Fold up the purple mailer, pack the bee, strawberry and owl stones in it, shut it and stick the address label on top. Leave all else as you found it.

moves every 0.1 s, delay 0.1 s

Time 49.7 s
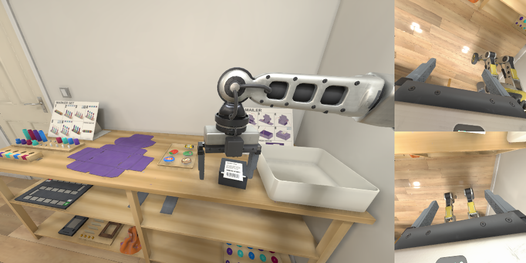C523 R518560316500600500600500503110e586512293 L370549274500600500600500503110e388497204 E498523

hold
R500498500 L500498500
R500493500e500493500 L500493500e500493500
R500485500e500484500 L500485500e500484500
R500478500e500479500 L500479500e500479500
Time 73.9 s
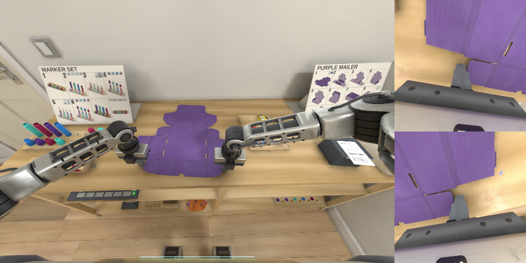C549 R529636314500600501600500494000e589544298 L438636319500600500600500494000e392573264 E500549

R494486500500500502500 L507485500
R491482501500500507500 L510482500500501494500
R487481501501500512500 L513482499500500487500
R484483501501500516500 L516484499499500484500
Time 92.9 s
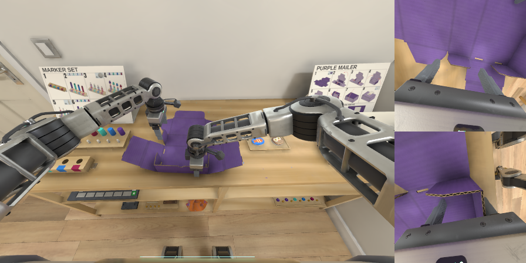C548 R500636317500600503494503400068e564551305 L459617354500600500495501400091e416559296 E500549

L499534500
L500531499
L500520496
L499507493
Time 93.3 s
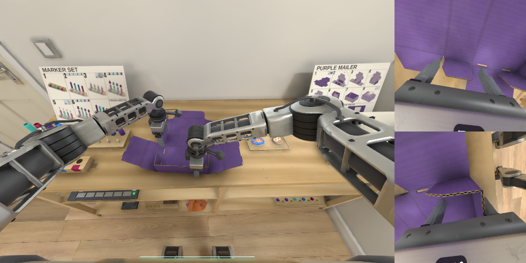C548 R500636317500600503494503400068e564551305 L459630353500600500496500400091e418564294 E500549

L499496492
L499492492
L499490489498500500497
L499490486e488495497
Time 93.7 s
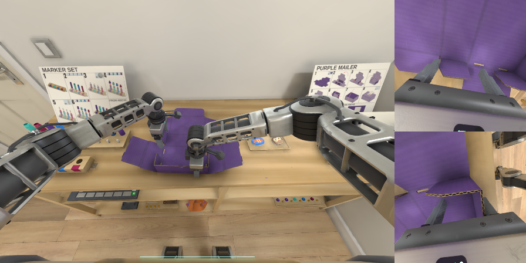C548 R500636317500600503494503400068e564551304 L459628350500600502496502400093e415565292 E500549

L499490483496500501500
L499491481494500501500
L499492480492500500500
L498492481492500500500
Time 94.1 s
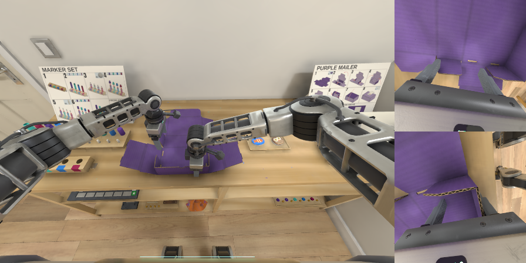C548 R499636317500600503495503400068e564550304 L459623344500600499496499400090e411563291 E500549

L499493482492500500500
L500496483492500500500
L499499490
hold
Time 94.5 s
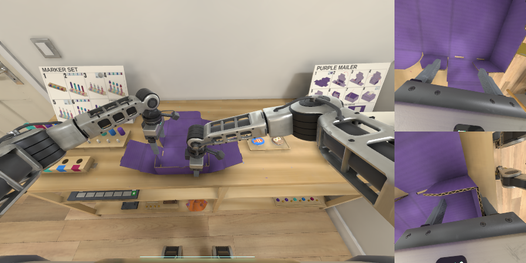C548 R499636317500600503495503400068e564551305 L458619335500599487496487401090e409562290 E500549

hold
hold
L500491502499500500494
L500483505500499500500
L498486520505496500500
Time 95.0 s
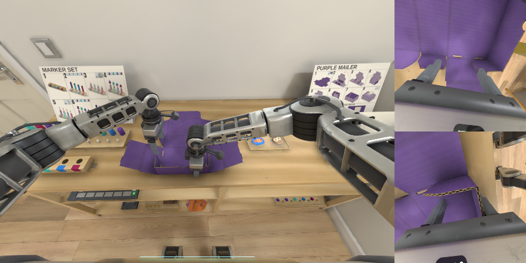C548 R499636317500600503495503400068e564551305 L458618335500599486496486401084e409562290 E500549

L496497536508493500500
L496508541509494500500
L498517536507497500500
L499528521504500500500
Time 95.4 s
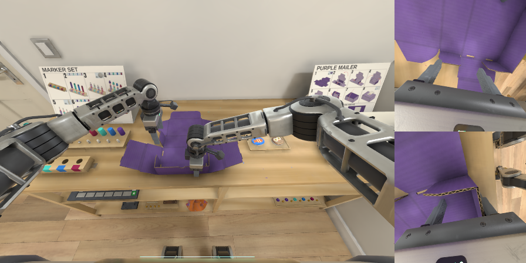C548 R499636317500600503495503400068e564551305 L457615347500600496503496400084e411560293 E500549

L500536508
L499533501
L500523501
L500513501
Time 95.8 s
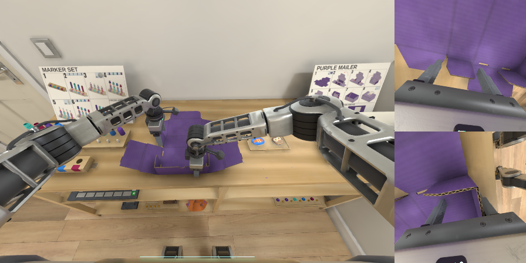C548 R499636317500600503495503400068e564551305 L456627352500600499503499400084e416564293 E500549

hold
hold
L500501501500500500474
hold
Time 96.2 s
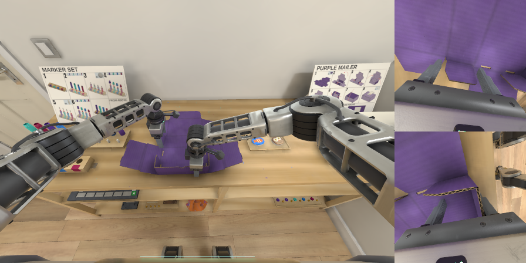C548 R499636317500600503495503400068e564551305 L456630352500600500503500400084e417565293 E500549

hold
hold
L500501501501500501500
L499500500507500501500
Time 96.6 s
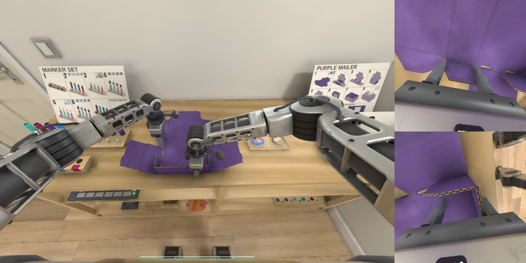C548 R499636317500600503495503400068e564551305 L457630352500600501503501400065e416565293 E500549

L499499499514500500490e477500488
L499498497518500500500
L499498497519500501500
L499498496519500501500
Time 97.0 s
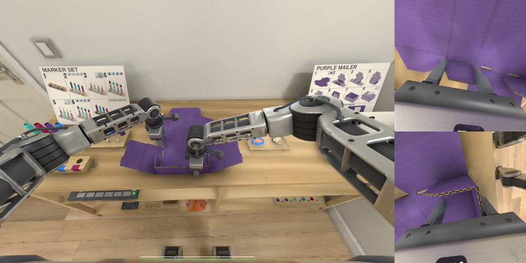C548 R499636317500600503495503400068e564551305 L457629351500598519503519402064e409565288 E500549

L499498496520500501500
L499499496520500501500
L499499496518500500500
L500501498512500500500
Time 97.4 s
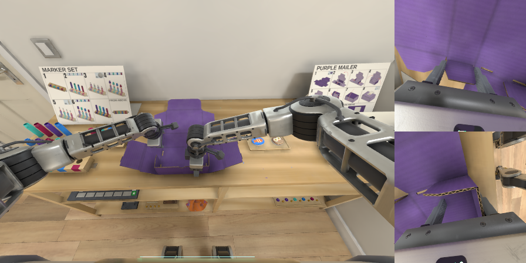C548 R499636317500600503495503400069e564551305 L457627349498589546503546411064e401568281 E500549

L500502500
hold
hold
R502513500 L499503497492500500511
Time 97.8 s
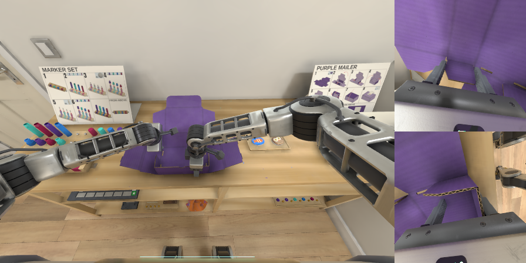C548 R499636317500600503495503400069e564551305 L457626348498584555503555417064e399569278 E500549

R502515500 L499502493485499500521
R502515500497500500503 L500500489481500500500
R502515499497500500503 L500497491481500499504
L500497490480500499500
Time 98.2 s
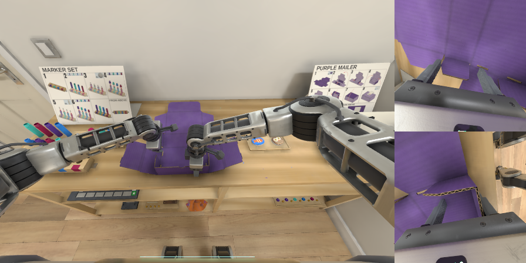C548 R499636317500600503495503400068e564551305 L456626345498592540504540409087e400567281 E500549

L501495490480500499500
L500493489479500499500
L500493487479501500500
R502515499 L500493485480501500500
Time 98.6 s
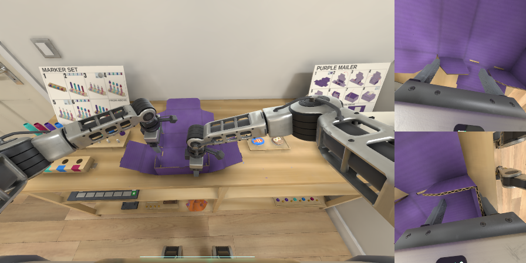C548 R499636317500600503495503400069e564551305 L457623342500598518504518402093e403563286 E500549

L500495482482500499500
L499498480485500500500
L499501480489500500500
L499505485492500500500
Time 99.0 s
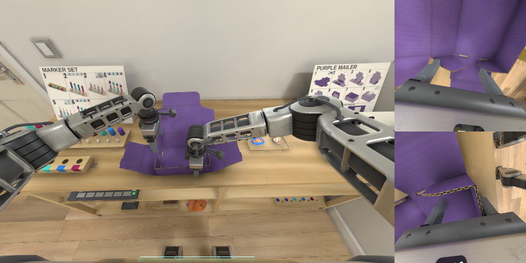C548 R499636317500600503495503400070e564551305 L456617337501600494504494400093e406561289 E500549

hold
hold
hold
L500509493491498500492
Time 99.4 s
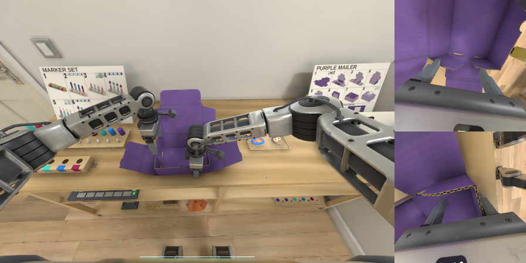C548 R499636317500600503495503400070e564551305 L457616334501599490504490401092e405561289 E500549

L502509489487497500489
L503511486490498500500
L502513485495499500497
L502515485
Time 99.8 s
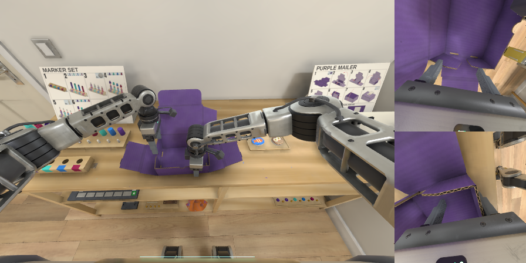C548 R499636317500600503495503400070e564551305 L457615331501599483507483402080e406562289 E500549

L502516487497500500500
L502517488
L502517489498501500491
L502519492503501500500
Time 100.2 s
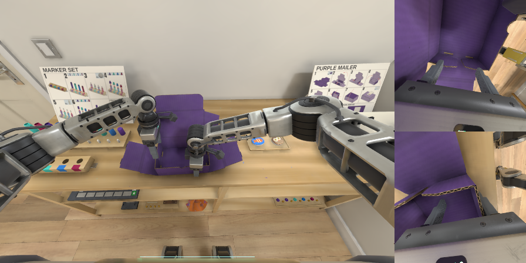C548 R499636318500600503495503400070e564551305 L458616327501599485508485401076e404563287 E500549

L502518495508501500500
L501518497507501500500
R503513498497499500473 L501517498504501500497
R507502492497494500500
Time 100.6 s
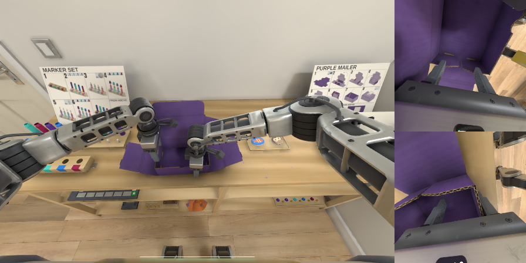C548 R499636318500600503495503400070e564551305 L459618325500600499508499400066e401564284 E500549

R512488484496488499460
R514472484497489499500
R512461487498491500500
R509457491498485500500 L498516496499501500500
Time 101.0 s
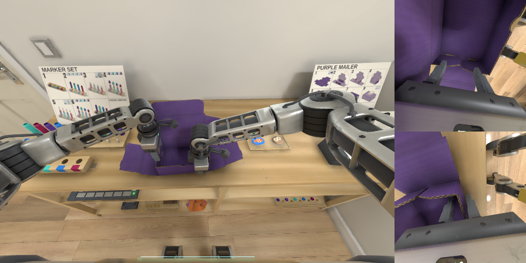C548 R503630312500600501507501400027e569546305 L459618325500600501508501400063e400564283 E500549

R508456498499476500494
R516463504499470499500
R525473508499466499494
R531481512499465500500
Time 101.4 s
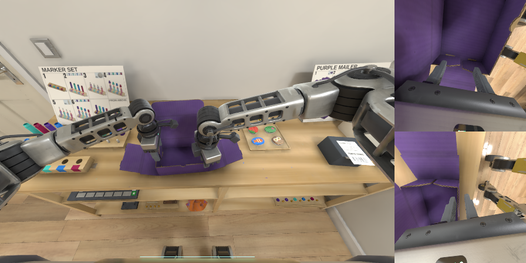C548 R508612310500600501538501408021e577535304 L459619325500600501508501400063e400564283 E500549

R533487514500465500495
R534494518500465499500e526489488
R535500521500464499500
R535503524500464499500
